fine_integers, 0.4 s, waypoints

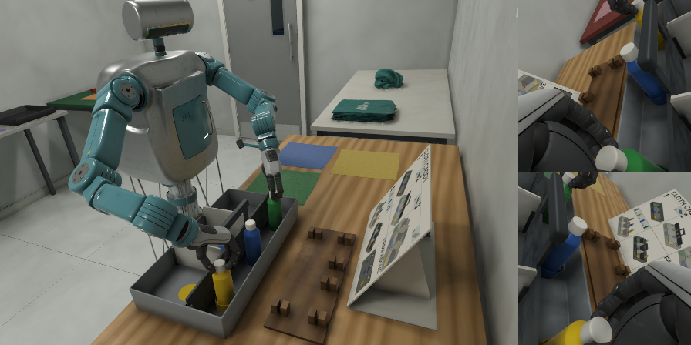R 472 -489 133, 1 4 -100, 64 76 3, 20, tips 15 28 124, 22 64 126, 4 62 124. L 481 -149 133, 2 -2 -100, -60 80 -3, 20, tips 15 -28 125, 21 -64 126, 4 -63 125. Base. Camera 843 -1010 678, -38 81 -45, 92 38 -9
47240,-48919,13317,-10745,-29429,-621,1969,1525,2846,12443,2201,6433,12611,436,6198,12413,48063,-14866,13273,-9838,29742,-456,2023,1452,-2819,12460,2127,-6400,12586,415,-6283,12505,0,0,0

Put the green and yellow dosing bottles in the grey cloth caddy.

47228,-48926,13317,-10755,-29425,-621,2341,1524,2724,12451,2204,6702,12648,426,6414,12463,48037,-14844,13216,-9847,29749,-440,2382,1446,-2603,12479,2172,-6634,12597,401,-6493,12516,12,17,1
